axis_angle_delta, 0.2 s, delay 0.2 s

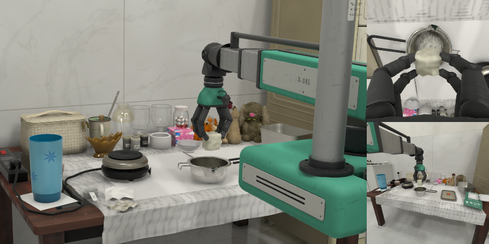R 735 -82 147, 0 0 -100, 0 100 0, 40, tips 18 -28 146, 18 29 146, -18 29 146, -18 -28 146. Camera -729 813 552, 86 -47 -21, -47 -88 3

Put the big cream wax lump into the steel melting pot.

position: -0.2 0.6 0.0; rotation: 0.12 0.39 0.91 1.2; gripper: 2.6; thumb: 0.0 1.5 -0.4; index: 0.0 -2.1 -0.6; middle: 0.0 -2.1 -0.6; ring: 0.0 2.1 -0.6
